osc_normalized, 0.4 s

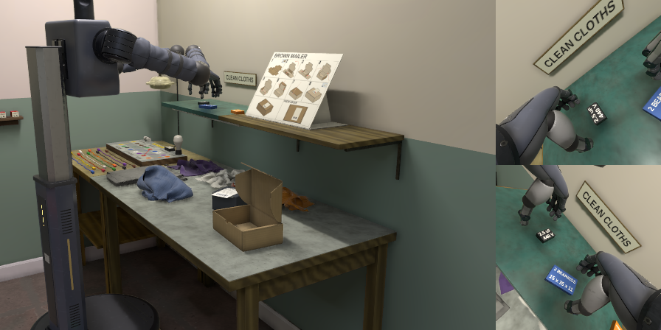R 646 42 415, 0 -1 -100, 98 18 0, 65, tips 15 7 124, 21 87 125, 4 87 125, -12 87 122, -27 89 109. L 716 213 414, 0 0 -100, -99 14 0, 74, tips 15 -2 124, 21 -91 126, 4 -91 125, -12 -92 121, -27 -94 108. Base. Camera -774 -1834 651, 65 73 -24, 75 -66 0

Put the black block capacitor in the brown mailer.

[0.024, 0.052, -0.069, 0.000, 0.000, 0.000, -0.35, 0.000, 0.000, 0.000, 0.000, 0.000, 0.000, 0.000, 0.000, 0.000, 0.000, 0.000, 0.000, 0.000, 0.000, 0.000, 0.018, -0.053, -0.046, 0.001, 0.001, 0.034, -0.55, 0.000, 0.000, 0.000, 0.000, 0.000, 0.000, 0.000, 0.000, 0.000, 0.000, 0.000, 0.000, 0.000, 0.000, 0.000, 0.000, 0.000, 0.000]
